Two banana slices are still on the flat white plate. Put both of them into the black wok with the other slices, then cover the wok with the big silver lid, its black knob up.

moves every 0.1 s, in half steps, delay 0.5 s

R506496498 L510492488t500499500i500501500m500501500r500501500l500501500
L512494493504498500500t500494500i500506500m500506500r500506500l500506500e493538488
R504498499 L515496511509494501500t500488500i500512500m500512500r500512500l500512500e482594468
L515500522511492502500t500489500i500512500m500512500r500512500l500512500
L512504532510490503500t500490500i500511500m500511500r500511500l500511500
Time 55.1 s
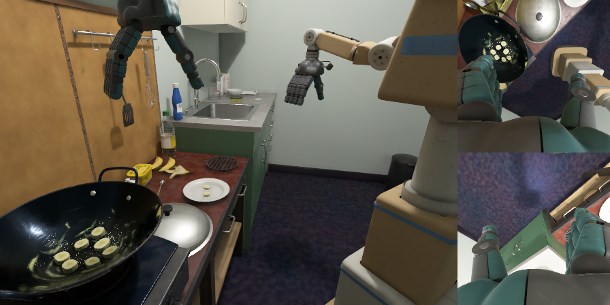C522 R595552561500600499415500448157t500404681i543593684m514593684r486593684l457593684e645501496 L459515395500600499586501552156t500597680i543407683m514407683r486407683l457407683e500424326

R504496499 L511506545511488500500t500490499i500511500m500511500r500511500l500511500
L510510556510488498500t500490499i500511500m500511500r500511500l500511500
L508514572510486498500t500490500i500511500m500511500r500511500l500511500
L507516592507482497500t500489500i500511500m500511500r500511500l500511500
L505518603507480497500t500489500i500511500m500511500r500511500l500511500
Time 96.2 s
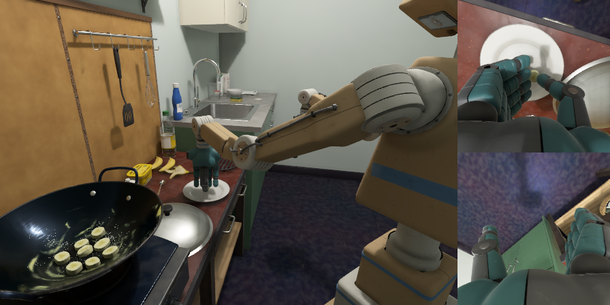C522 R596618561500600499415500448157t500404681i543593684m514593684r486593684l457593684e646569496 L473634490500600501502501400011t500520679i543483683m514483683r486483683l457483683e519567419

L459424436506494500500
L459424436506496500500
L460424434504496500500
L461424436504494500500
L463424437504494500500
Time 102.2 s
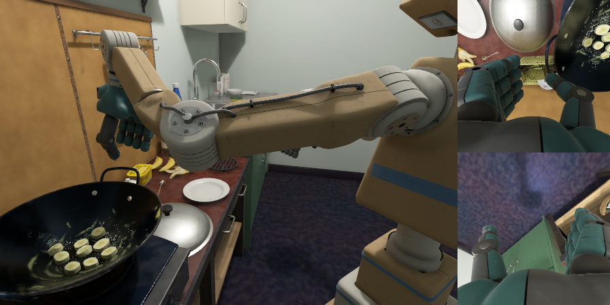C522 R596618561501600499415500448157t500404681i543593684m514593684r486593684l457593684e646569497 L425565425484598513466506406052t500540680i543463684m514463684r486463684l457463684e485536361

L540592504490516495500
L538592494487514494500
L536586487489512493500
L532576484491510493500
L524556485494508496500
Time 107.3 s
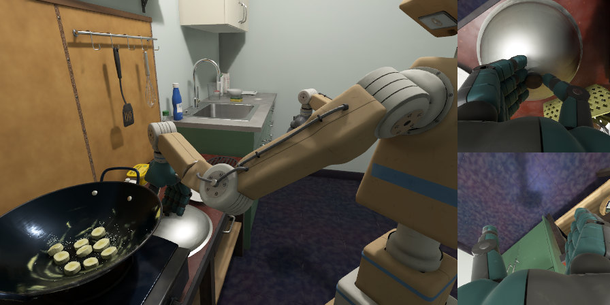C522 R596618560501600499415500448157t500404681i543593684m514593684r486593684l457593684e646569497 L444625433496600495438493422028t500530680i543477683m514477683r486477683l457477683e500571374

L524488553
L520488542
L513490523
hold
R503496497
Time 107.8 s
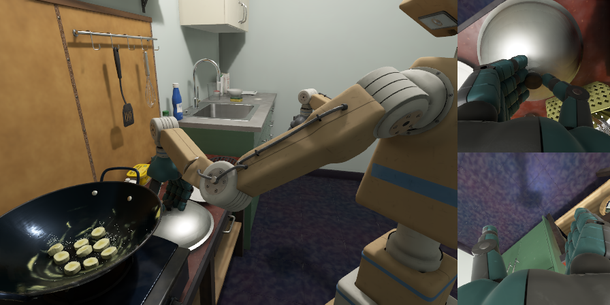C522 R596618560501600499415500448157t500404681i543593684m514593684r486593684l457593684e646569497 L447621440496600495437494422027t500530679i543478683m514478683r486478683l457478683e501571381

hold
hold
R504492499 L504488499
R504482499e491474504 L504478499e500480513
R504472499e491460504 L504468499e501468515
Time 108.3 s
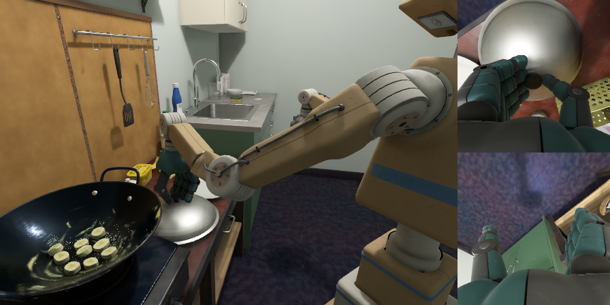C522 R596618561500600499415500448157t500404681i543593684m514593684r486593684l457593684e646569496 L450621448496600494438493422026t500530679i543478683m514477683r486477683l457478683e502571387

R503464497e490450502 L504460499e503458514
R503458497e490446502 L504454499502500499500e503454514
R502448499e489442504 L502446499e499450515
R504448499e489442506 L502444499e499452515
R504454499e491446504 L504450499e501454515
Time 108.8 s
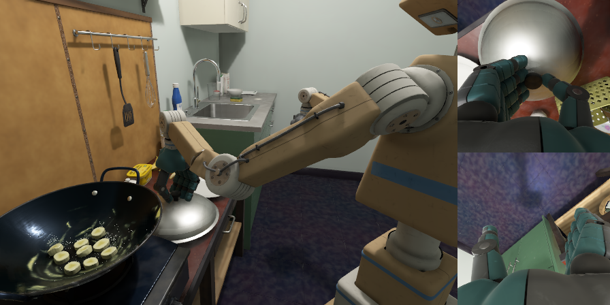C522 R596614561500600499415500448157t500404681i543593684m514593684r486593684l457593684e646566497 L450617448496600494438493422026t500530679i543478683m514477683r486477683l457478683e502568386

R504458499e491448504 L504456499e503456514
R503460497e491448504 L504460499e504458516
R503460497e491448504 L504458499e504456516
R503462497e491448504 L504458499e504456516
R504458499e491446504 L504454499t500477492i500512496e502454516
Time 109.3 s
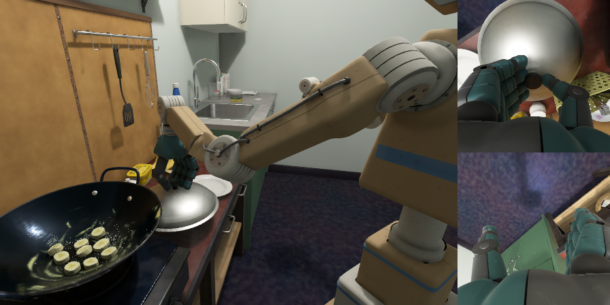C522 R596602561500600499415500448157t500404681i543593684m514593684r486593684l457593684e646554497 L450605448496600495437494422026t500530679i543478683m514477683r486477683l457478683e502556386

R504458499e491446504 L503456497e502456516
R504458499e491448504 L503456497e502456516
R503462497e491450504 L504458499e502456516
R503458497e491448504 L504456499e503456518
R504458499e491446504 L504456499e503454518
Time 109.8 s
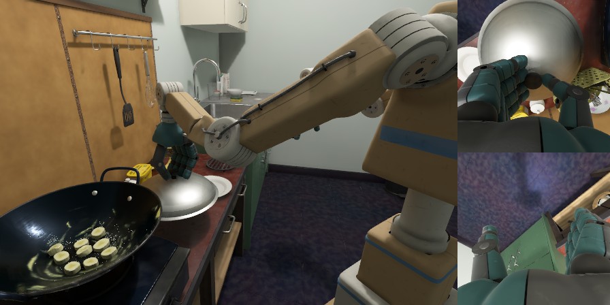C522 R595591561500600499415500448157t500404681i543593684m514593684r486593684l457593684e646543496 L450595448496600495437494422026t500530679i543478683m514477683r486477683l457478683e503545386

R506456498e491446504 L504454499e502454516
R505460496e491448504 L504456499e502456516
R503460497e489448504 L504456499e502456516
R504460499e489446504 L503458497e503456518
R504460499e489446504 L504458499e503456518
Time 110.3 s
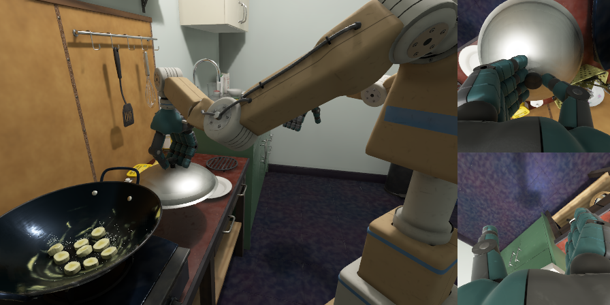C522 R595581561500600499415500448157t500404681i543593684m514593684r486593684l457593684e646532496 L450584448496600495437494422026t500530679i543478683m514477683r486477683l457478683e503535386

R504458499e489446504 L504456499e503456518
R503460497e489448504 L504456499e503456518
R503458497e489446504 L503454497e502454516
R505458496e489444504 L505456496e503454518
R506462498e489444504 L506460498e504454518
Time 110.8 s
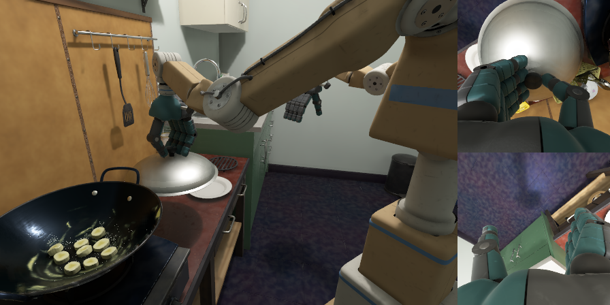C522 R596570561501600499415500448157t500404681i543593684m514593684r486593684l457593684e646521496 L450573448496600495437494422026t500530679i543478683m514477683r486477683l457478683e503524386

R504470499e489450504 L504468499e505460519
R504480499e489462504 L504478499e503472520
hold
hold
hold
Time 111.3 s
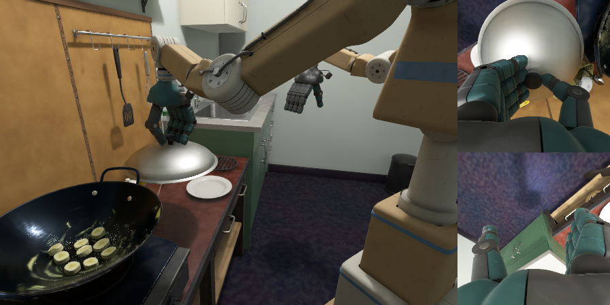C522 R596560560501600499415500448157t500404681i543593684m514593684r486593684l457593684e646510496 L450563448496600495437494422026t500530679i543478683m514477683r486477683l457478683e503513386

hold
hold
L503474514504500500500t500478493l500512496
L498450529509498501500
L489426521509496501500
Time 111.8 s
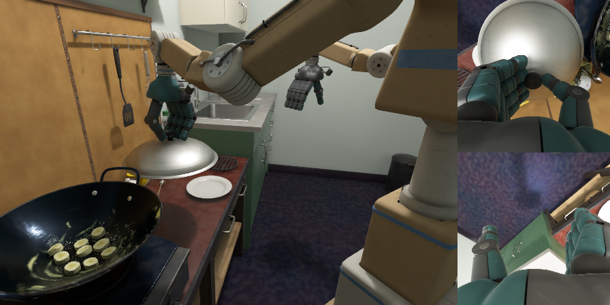C522 R595558561501600499415500448157t500404681i543593684m514593684r486593684l457593684e646508496 L450561448496600495437494422026t500530679i543478683m514477683r486477683l457478683e503510386

L480416497506494500500
L471430457503492501500
L465452424500492500500
L466474404497492499500
R502496495 L467484401497492499500
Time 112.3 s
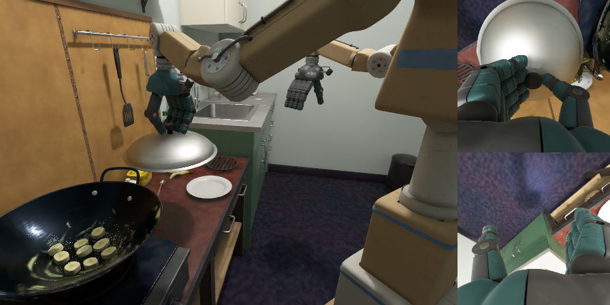C522 R596558561501600499415500448157t500404681i543593684m514593684r486593684l457593684e646507496 L448552452496600500439497421026t500530680i543478683m514478683r486478683l457478683e501506388

L470490402497490499500
L470490404499490498500
L472492404499492498500
L471494402497492499500
R506496498 L473496399497492499500
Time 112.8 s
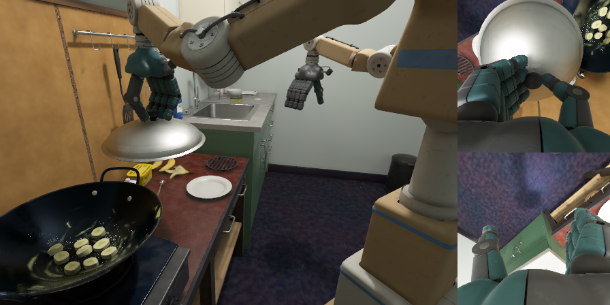C522 R595558560500600499415500448157t500404681i543593684m514593684r486593684l457593684e646508495 L438542433496600499445497417026t500530680i543478683m514478683r486478683l457478683e494499373

L473498399500492500500
L473496401502492499500
L473496401500490500500
L476500402500490500500
L476506402500492500500
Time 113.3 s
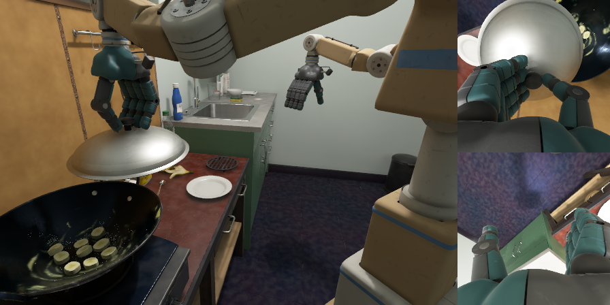C522 R595558560500600499415500448157t500404681i543593684m514593684r486593684l457593684e646507496 L429541406498600498452497413026t500530680i543478683m514478683r486478683l457478683e491491352

L477516404500490500500
L479530412498490501500i500513495m500509497r500509497
L487546430497490503500
L495552453497492503500
L503546473497494503500
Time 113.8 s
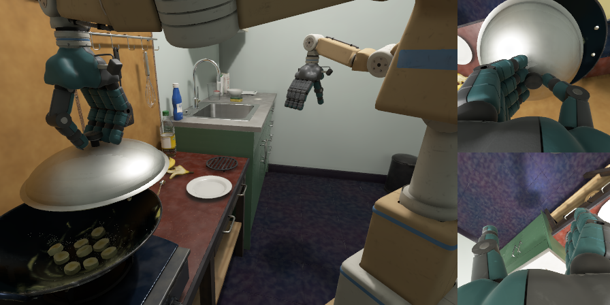C522 R596558560500600499415500448157t500404681i543593684m514593684r486593684l457593684e646507496 L421543379499600499459499409026t500530680i543478683m514478683r486478683l457478683e492481335

L507532489497496503500
L507516495497498503500
L506506498
L506500498
hold
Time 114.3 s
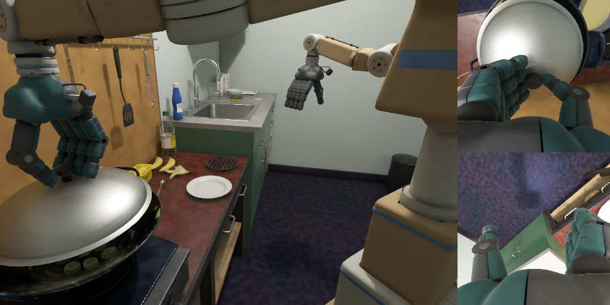C522 R595558560500600499415500448157t500404681i543593684m514593684r486593684l457593684e646507496 L416556362499600497467497406026t500530680i543478683m514478683r486478683l457478683e494484331

hold
hold
L504494499
L504500499
L506504500
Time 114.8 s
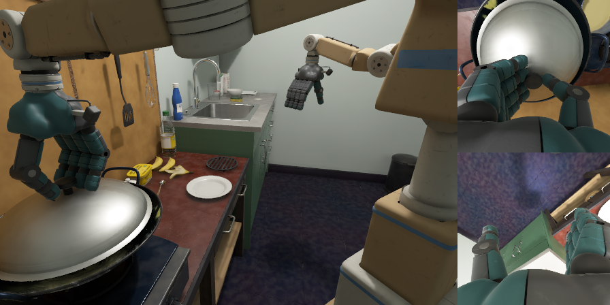C522 R596558560501600499415500448157t500404681i543593684m514593684r486593684l457593684e646507496 L416560362498600496467496406026t500530680i543478683m514478683r486478683l457478683e495486331

L506504500
L506504498499500503500
L506506498
L506506498
L506504498
L506502498
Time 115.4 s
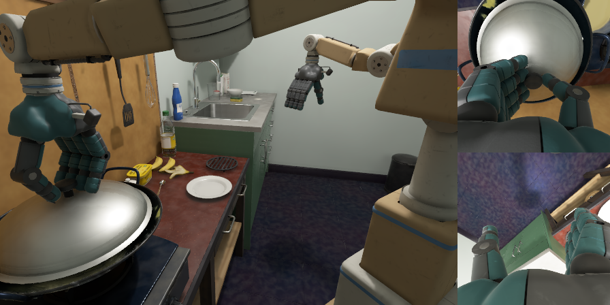C522 R596558560501600499415500448157t500404681i543593684m514593684r486593684l457593684e646507496 L416561362498600496467495406026t500530680i543478683m514478683r486478683l457478683e495487332

L506504498
L504504499
L504504500
L506504500l500510497
L506494500i500511496l500511496
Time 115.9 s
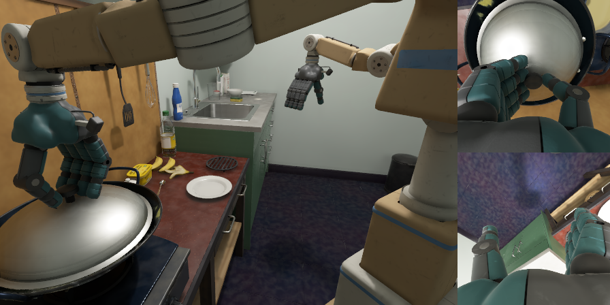C522 R596558560501600499415500448157t500404681i543593684m514593684r486593684l457593684e646507496 L416565362497600495467495406026t500530680i543478683m514478683r486478683l457478683e495489332

L506494498
hold
hold
hold
hold
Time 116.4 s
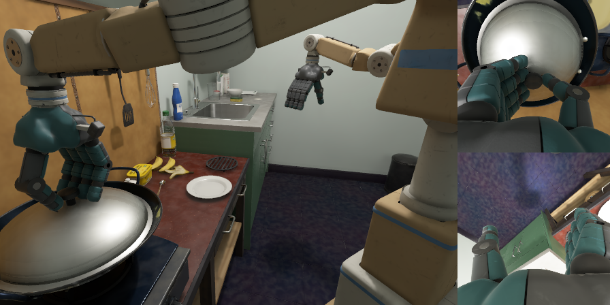C522 R596558560500600499415500448157t500404681i543593684m514593684r486593684l457593684e646507496 L416566362497600495467495406026t500530680i543478683m514478683r486478683l457478683e495490333

Lt500484495i500508497m500507498r500506498l500508497
Lt500495499i500502500m500502500r500502500l500502500
Lt500501500i500499500m500499500r500499500l500499500
Lt500501500i500498500m500498500r500498500l500498500
Lt500501500i500498500m500498500r500498500l500498500
Lt500502500i500498500m500498500r500498500l500498500
Lt500506500i500491500m500491500r500491500l500491500
Lt500514500i500486500m500486500r500486500l500486500
Lt500511500i500483500m500483500r500483500l500483500
Lt500506500i500484499m500484499r500484499l500484499
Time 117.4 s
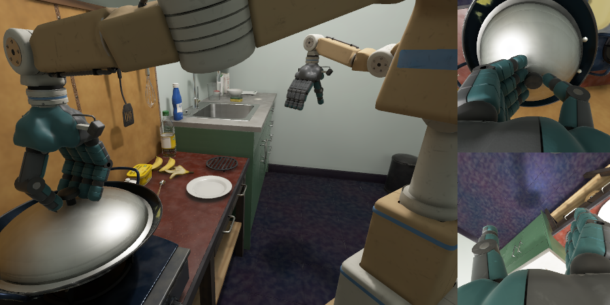C522 R596558560501600499415500448157t500404681i543593684m514593684r486593684l457593684e646507496 L416566362497600495467495406031t500533680i543476683m514476683r486476683l457476683e495490333

Li500488499m500488499r500488499l500488499
Li500495500m500494500l500495500
L506492498i500503501m500499501l500503501
L506476498500500500500i500506501m500502501r500500501l500506501
L509458495502500499500m500505501r500504501
L514438480501500497500m500505500r500504500
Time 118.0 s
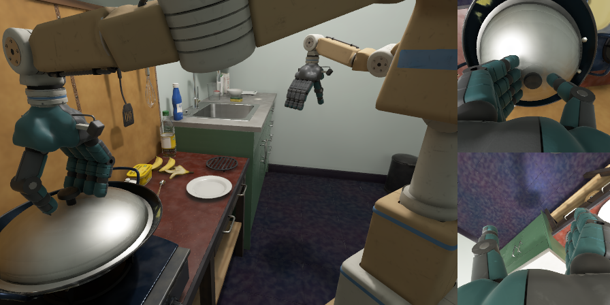C522 R596558560501600499415500448157t500404681i543593684m514593684r486593684l457593684e646507496 L416566362497600496467495406061t500543680i543456683m514456683r486456683l457456683e495490333

L517430459499500496500r500503500
L521436437496500495500i500502500m500502500r500502500l500502500
L525450418493500494500
L527458408489500493500
L527462408487498494500
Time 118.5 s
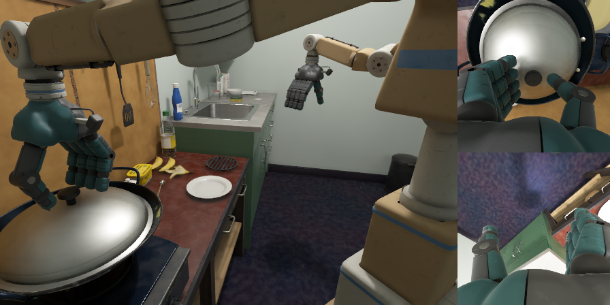C522 R595558561501600499415500448157t500404681i543593684m514593684r486593684l457593684e646507496 L417560362498600496467496406060t500543680i543457683m514457683r486457683l457457683e495484329

L525464420487498494500
L522468434487500494500
L520476450490500495500
L515482466
L511488483497500499500
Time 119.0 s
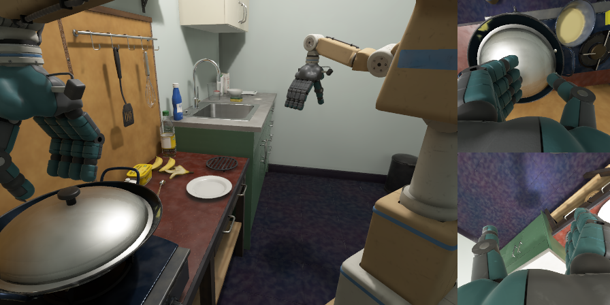C522 R596558560500600499415500448157t500404681i543593684m514593684r486593684l457593684e646507496 L422547342502599489467491406058t500543680i543459683m514459683r486459683l457459683e498467317

hold
hold
hold
L509494496
hold
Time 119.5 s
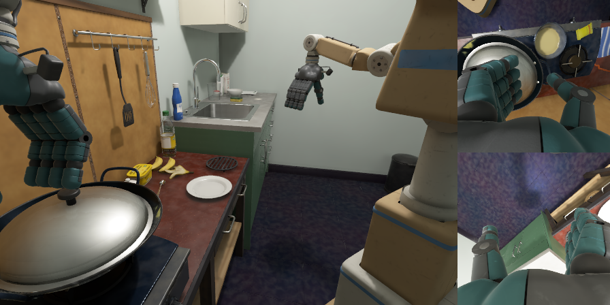C522 R596558561500600499415500448157t500404681i543593684m514593684r486593684l457593684e646507496 L425541329506598481467484407058t500543680i543459683m514459683r486459683l457459683e499459315

hold
hold
hold
hold
hold
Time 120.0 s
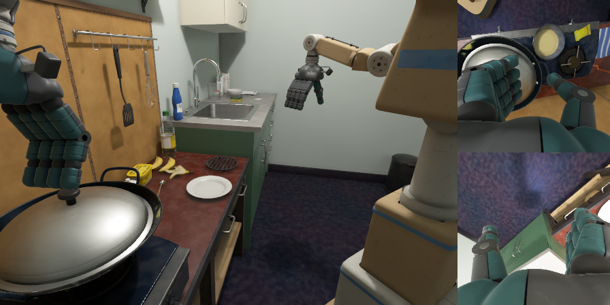C522 R596558560500600499415500448157t500404681i543593684m514593684r486593684l457593684e646507496 L425541329507598481467484407058t500543680i543459683m514459683r486459683l457459683e499459315

hold
hold
hold
hold
hold
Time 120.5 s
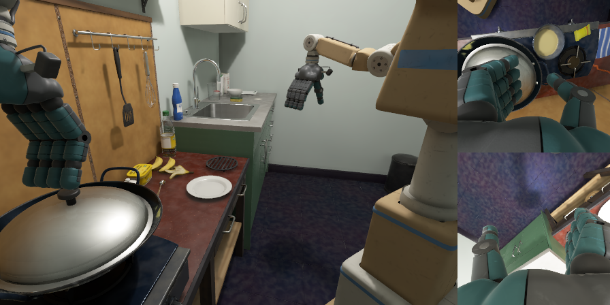C522 R596558560501600499415500448157t500404681i543593684m514593684r486593684l457593684e646507496 L425541329507598481467484407058t500543680i543459683m514459683r486459683l457459683e499459315

hold
hold
hold
hold
hold
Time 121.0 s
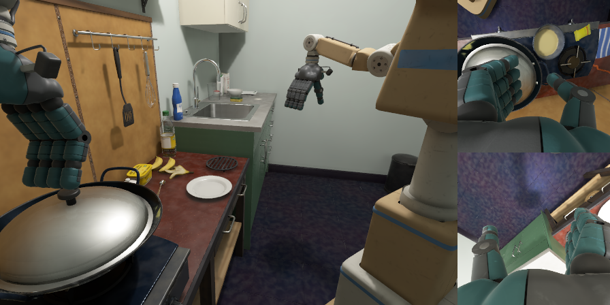C522 R596558560501600499415500448157t500404681i543593684m514593684r486593684l457593684e646507496 L425541329507598481467484407058t500543680i543459683m514459683r486459683l457459683e499459315

done
